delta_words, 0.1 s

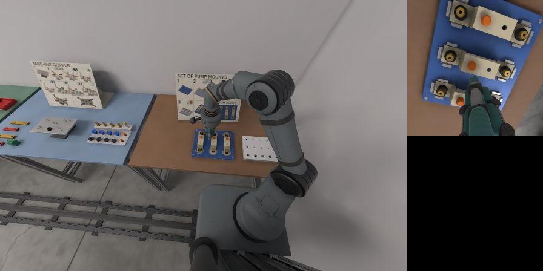R 35 649 436, 0 100 1, 82 0 -58, 14. Base. Head 5 56. Camera 1587, 0 83 56, 100 0 0

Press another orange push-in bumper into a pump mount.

R left 47 near 13 tipaway 0 close 13
